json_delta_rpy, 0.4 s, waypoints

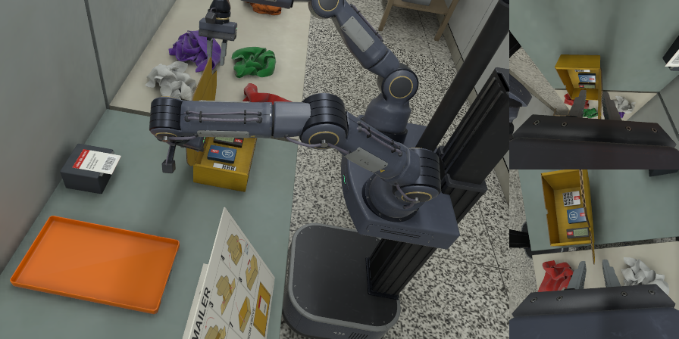R 644 -191 246, -3 28 -96, 100 -2 -4, 30. L 633 197 236, -7 -54 -84, 99 -11 -1, 30. Base. Camera 451 915 958, 1 -68 -73, -98 -13 11

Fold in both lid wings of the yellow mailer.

{"right": {"position": {"x": -0.2, "y": 0.0, "z": 0.2}}, "left": {"position": {"x": 14.5, "y": 3.5, "z": -6.1}, "rotation": {"roll": -1.6, "pitch": 1.5, "yaw": 5.5}}, "base": {"forward": 0.0, "left": 0.2, "turn_left": 0.0}}
